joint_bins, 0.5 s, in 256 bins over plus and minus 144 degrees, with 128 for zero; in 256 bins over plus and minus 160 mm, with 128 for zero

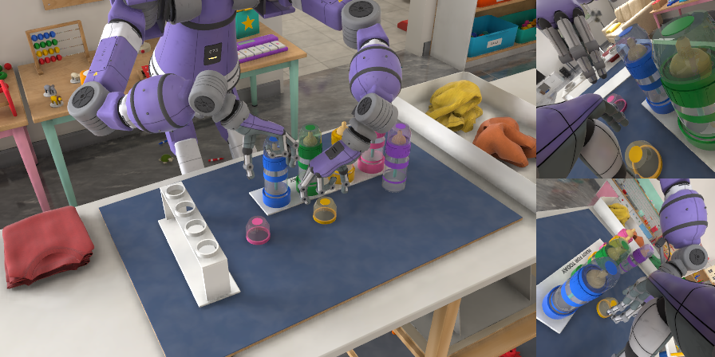R joints 80 40 -50 102 78 -68 -44, 532 -80 171, 29 1 -96, 6 100 3, 80, tips 15 -1 124, 23 95 125, 6 94 125, -10 41 66. L joints 109 19 -106 53 135 -60 -84, 574 37 82, 0 -1 -100, 19 98 -1, 80, tips 15 1 125, 24 -94 126, 6 -94 126, -10 -40 66. Torso joints 420. Base. Camera 1401 -518 841, -73 36 -58, 47 88 -4

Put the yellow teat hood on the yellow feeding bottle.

128 123 127 103 137 123 114 213 128 128 128 128 128 128 128 128 128 128 128 128 128 128 128 128 128 128 128 213 128 128 128 128 128 128 128 128 128 128 128 128 128 128 128 128
